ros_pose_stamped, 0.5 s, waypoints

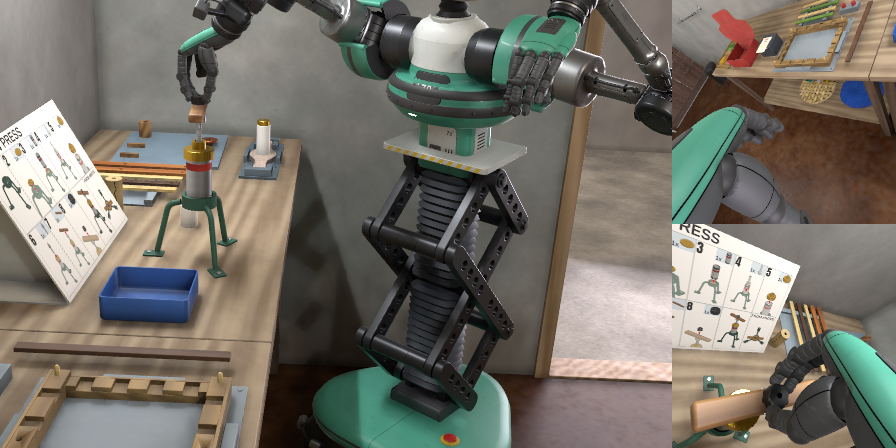R 601 -188 1131, 1 1 -100, 12 -99 0, 19, tips 14 27 124, 24 60 126, 6 61 125, -10 43 56, -22 42 51. L 417 397 1199, 0 0 -100, -100 0 0, 96, tips 15 12 123, 21 -106 124, 4 -106 125, -13 -107 122, -28 -104 102. Base. Camera 1637 1010 1472, -73 -59 -35, -65 76 5
right_pose: {position: {x: 0.6012, y: -0.1879, z: 1.1308}, orientation: {x: -0.998, y: -0.059, z: -0.006, w: 0.003}}
right_gripper: {position: 0.0187}
right_thumb: {thumb_x: 0.0144, thumb_y: 0.0268, thumb_z: 0.1241}
right_index: {index_x: 0.0241, index_y: 0.0603, index_z: 0.1259}
right_middle: {middle_x: 0.0057, middle_y: 0.0608, middle_z: 0.1255}
right_ring: {ring_x: -0.0100, ring_y: 0.0431, ring_z: 0.0556}
right_little: {little_x: -0.0219, little_y: 0.0417, little_z: 0.0506}
left_pose: {position: {x: 0.4169, y: 0.3970, z: 1.1985}, orientation: {x: -0.707, y: 0.707, z: -0.001, w: 0.001}}
left_gripper: {position: 0.0960}
left_thumb: {thumb_x: 0.0150, thumb_y: 0.0120, thumb_z: 0.1231}
left_index: {index_x: 0.0211, index_y: -0.1057, index_z: 0.1242}
left_middle: {middle_x: 0.0040, middle_y: -0.1062, middle_z: 0.1253}
left_ring: {ring_x: -0.0125, ring_y: -0.1069, ring_z: 0.1215}
left_little: {little_x: -0.0281, little_y: -0.1044, little_z: 0.1022}
base: {forward: 0.0000, left: 0.0000, turn_left: 0.000}

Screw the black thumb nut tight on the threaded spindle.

right_pose: {position: {x: 0.6013, y: -0.1835, z: 1.1302}, orientation: {x: -0.996, y: 0.089, z: -0.005, w: 0.001}}
right_gripper: {position: 0.0040}
right_thumb: {thumb_x: 0.0180, thumb_y: 0.0358, thumb_z: 0.1221}
right_index: {index_x: 0.0225, index_y: 0.0526, index_z: 0.1235}
right_middle: {middle_x: 0.0057, middle_y: 0.0534, middle_z: 0.1228}
right_ring: {ring_x: -0.0103, ring_y: 0.0425, ring_z: 0.0557}
right_little: {little_x: -0.0215, little_y: 0.0417, little_z: 0.0506}
left_pose: {position: {x: 0.4173, y: 0.3976, z: 1.1981}, orientation: {x: -0.707, y: 0.707, z: -0.002, w: 0.000}}
base: {forward: 0.0001, left: -0.0001, turn_left: 0.000}
